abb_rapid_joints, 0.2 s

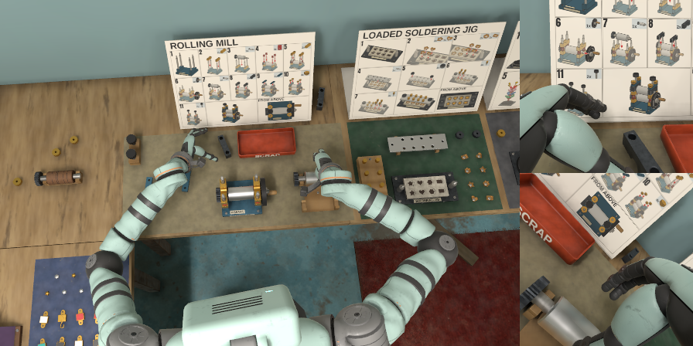R joints 49 63 -45 115 67 -89 87, 525 -236 87, 0 0 -100, 100 -2 0, 60, tips 13 3 105, 18 76 105, 3 75 105. L joints 48 33 -37 87 45 -54 97, 639 78 71, 21 -68 -70, -96 -30 0, 81, tips 13 11 103, 17 -88 105, 4 -90 106. Torso joints 227. Base. Camera 99 -22 1364, 32 -3 -95, -8 -100 1
T_ROB_R: MoveAbsJ [49.5,62.6,-44.6,115.1,66.9,-88.7,86.5], vmax, fine, tool0;
T_ROB_R: g_MoveTo 60.0;
T_ROB_R: Set_thumb [12.9,3.0,104.6];
T_ROB_R: Set_index [17.9,75.7,105.5];
T_ROB_R: Set_middle [3.1,75.5,105.3];
T_ROB_L: MoveAbsJ [48.3,33.4,-37.2,86.8,45.0,-53.6,96.6], vmax, fine, tool0;
T_ROB_L: g_MoveTo 80.6;
T_ROB_L: Set_thumb [12.7,10.6,103.2];
T_ROB_L: Set_index [17.3,-88.3,104.5];
T_ROB_L: Set_middle [3.7,-89.6,105.6];
Set_torso [227.0];
Set_base [0.0,0.0,0.0];

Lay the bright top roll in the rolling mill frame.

T_ROB_R: MoveAbsJ [48.9,62.3,-44.8,114.9,66.0,-88.0,86.1], vmax, fine, tool0;
T_ROB_R: g_MoveTo 60.3;
T_ROB_R: Set_thumb [13.0,2.6,104.6];
T_ROB_R: Set_index [18.3,75.3,105.4];
T_ROB_R: Set_middle [3.0,75.3,105.3];
T_ROB_L: Set_thumb [12.7,10.7,103.5];
T_ROB_L: Set_index [17.4,-89.3,104.5];
T_ROB_L: Set_middle [3.7,-89.8,105.5];
Set_base [0.0,-0.1,0.0];
